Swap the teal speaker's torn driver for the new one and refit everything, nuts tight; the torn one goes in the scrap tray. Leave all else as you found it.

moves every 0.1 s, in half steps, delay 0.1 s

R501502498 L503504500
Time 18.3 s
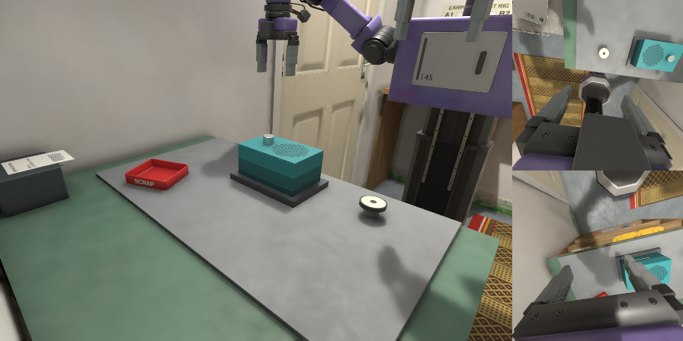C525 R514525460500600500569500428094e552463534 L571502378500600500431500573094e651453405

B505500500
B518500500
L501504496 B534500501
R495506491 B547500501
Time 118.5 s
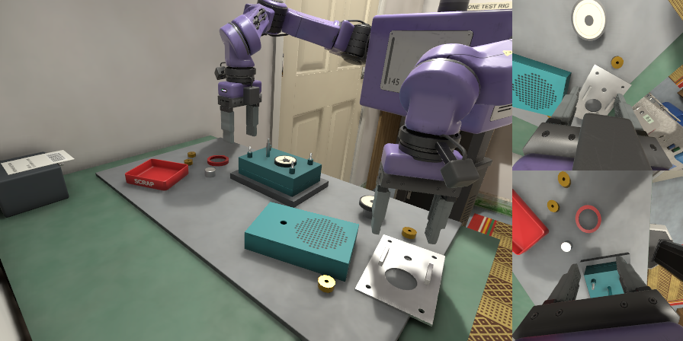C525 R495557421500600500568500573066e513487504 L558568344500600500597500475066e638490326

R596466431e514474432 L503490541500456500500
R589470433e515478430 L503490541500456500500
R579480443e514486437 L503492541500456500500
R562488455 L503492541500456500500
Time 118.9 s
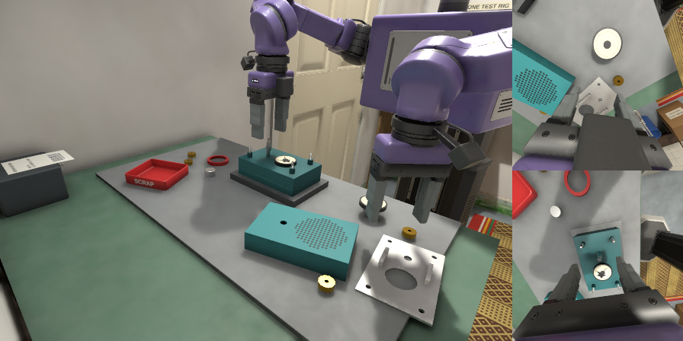C525 R511551408500600500568500573066e515482493 L558566351500600500600500503066e636487327

R544498471 L502492542500456500500
R527504483 L502492542500456500500
R513506493 L502492542500456500500
R507506498 L502492542500456500500
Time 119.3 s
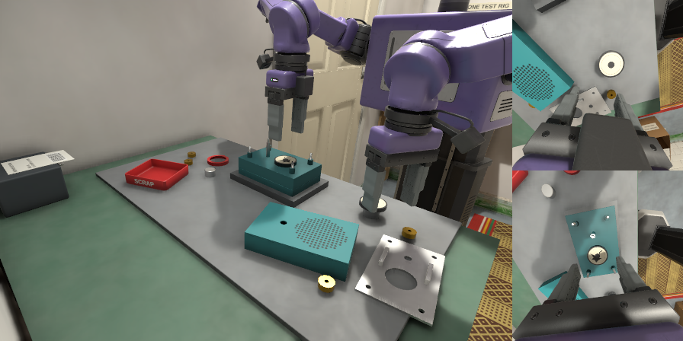C525 R518550403500600500568500573066e517479487 L558565359500600500595500531066e633483329

L503494541500456500500
R503504500 L503494541500456500500
L503494541502456501500
L503494541502458501500e476484514
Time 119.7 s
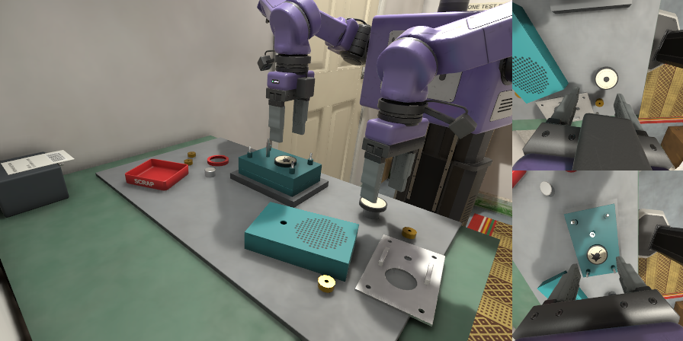C525 R519550402500600500568500573066e517480486 L558563366500600500583500556066e630477332

L504496534501466498500
L503498522501476498500
L503500512500486500500
L502500507
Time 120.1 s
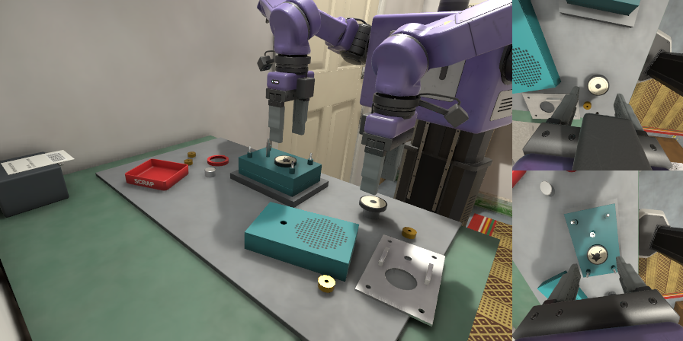C525 R519551402500600500568500573066e517480486 L558562372500600501569499572066e626473335

hold
hold
L503502500500500500500
hold
hold
L502500501
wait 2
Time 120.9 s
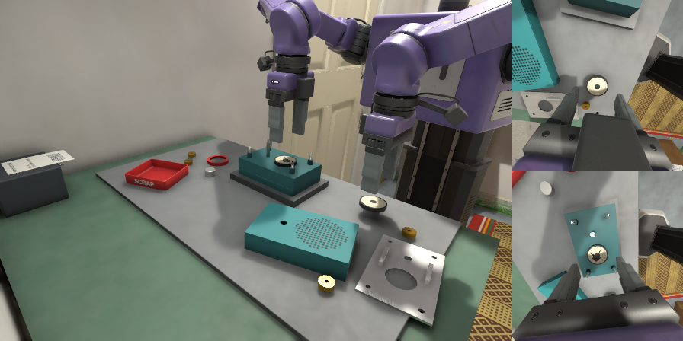C525 R519551402500600500568500573066e517480486 L558562372500600500568500573066e626473335

hold
R502526501
R500550503 L503506500
R500568503e488540486 L503524500
R502566501e490540487 L500542500500498500500
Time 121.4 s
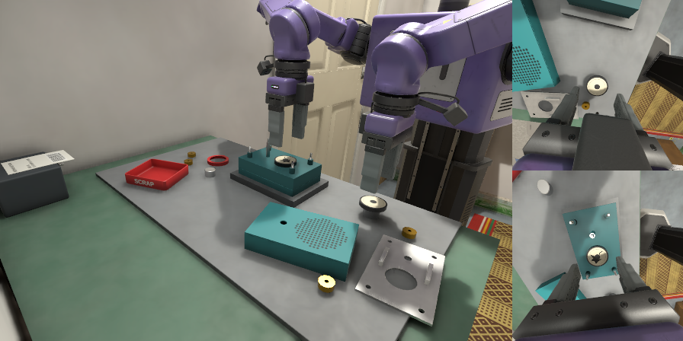C525 R518556402500600500568500573066e516483485 L558563372500600500569500573066e626473335

R502550501e493532487 L500552500
R502532501e496522489 L500548500
R502516501e497514490 L503536500
Re498512493 L504524501
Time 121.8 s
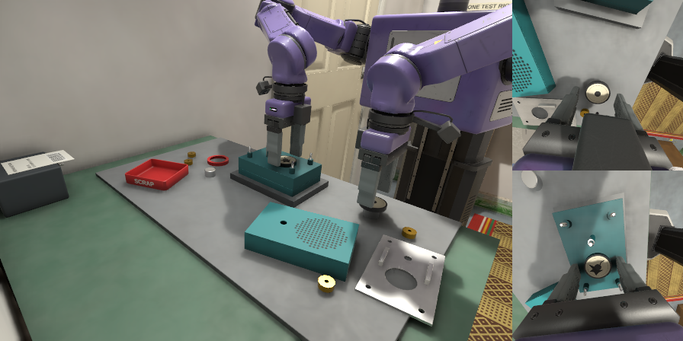C525 R518564402500600500568500573066e515486484 L558571372501600500568499573066e622477334

hold
hold
L502502501
R502502501500500500478
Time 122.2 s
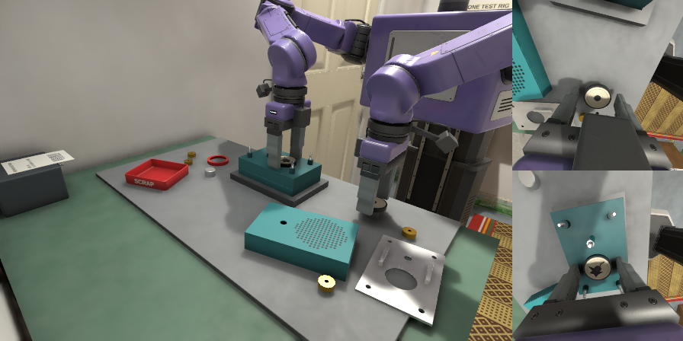C525 R518565402500600500568500573066e515487484 L558573372500600500568499573066e622477334

hold
L502502501
hold
R504498501 L503502500499500502478
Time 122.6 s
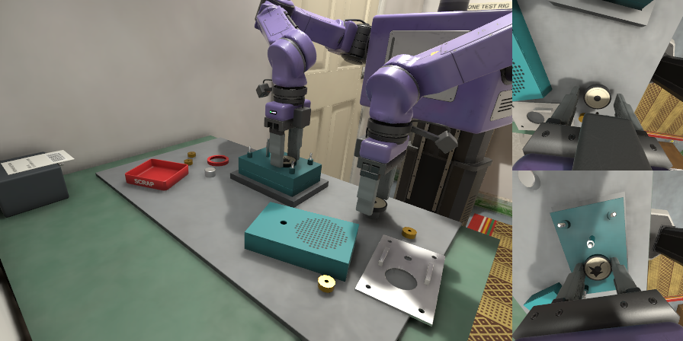C525 R518565402500600500568500573049e515487484 L558573372500600500568500573066e622477334

R504480501502500501495 L503502500
R503458500 L503500500
R503442500500500500500 L503490500
R500438500 L500476503500500500495
